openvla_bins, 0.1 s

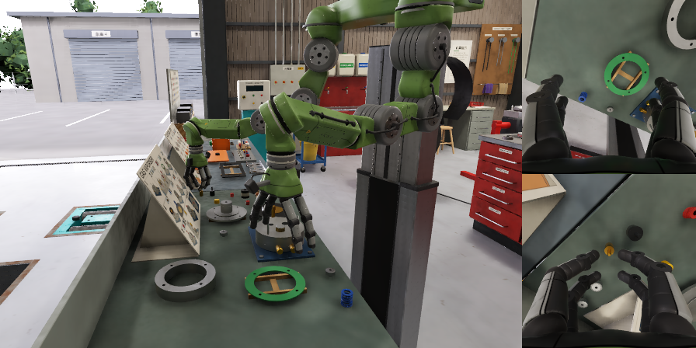R -273 53 1527, 1 96 28, 88 12 -45, 25, tips 18 -21 147, 18 21 146, -18 21 146, -18 -21 147. L 43 127 768, 1 96 28, -62 -21 75, 126, tips 18 74 147, 18 -74 147, -18 -74 147, -18 74 147. Base. Camera 519, -1 -96 -28

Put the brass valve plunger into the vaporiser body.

128 133 130 128 128 127 51 128 128 128 128 128 128 128 128 128 128 128 128 128 128 128 128 128 128 255 128 128 128 128 128 128 128 128 128 128 128 128 128 128 128
